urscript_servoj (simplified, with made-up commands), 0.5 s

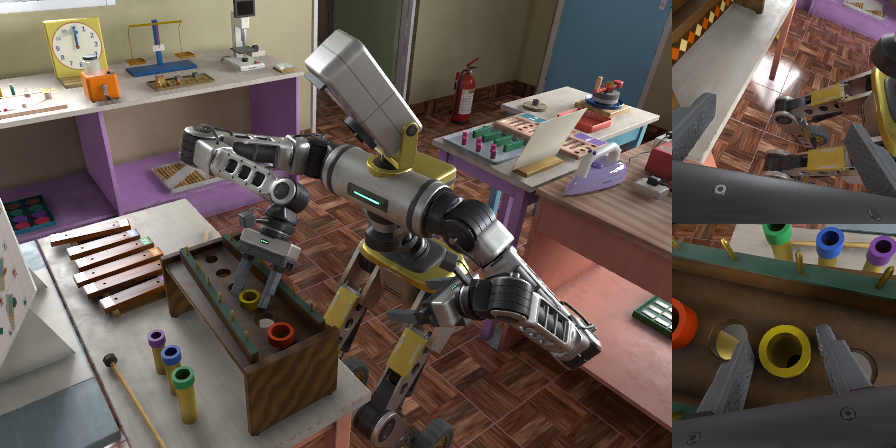R joints 106 23 -91 119 -117 82 85, 448 3 931, 65 16 -74, 25 -97 0, 54. L joints -9 57 41 131 -47 97 -42, 245 239 948, -1 -85 -52, -100 -1 3, 110. Torso joints 264. Base. Camera 921 652 1599, -62 -57 -53, -69 72 4
right: servoj([1.8443, 0.3994, -1.5910, 2.0746, -2.0379, 1.4364, 1.4849])
right: rq_move(130)
left: servoj([-0.1639, 0.9960, 0.7197, 2.2873, -0.8172, 1.6931, -0.7286])
left: rq_move(0)
set_torso([0.264])
set_base([0.000, 0.000, 0.0000])

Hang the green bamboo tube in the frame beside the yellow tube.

right: servoj([1.8845, 0.4133, -1.5298, 2.0056, -1.9511, 1.4206, 1.3545])
left: servoj([-0.1634, 0.9969, 0.7184, 2.2870, -0.8176, 1.6923, -0.7288])
set_base([0.000, 0.000, -0.0004])
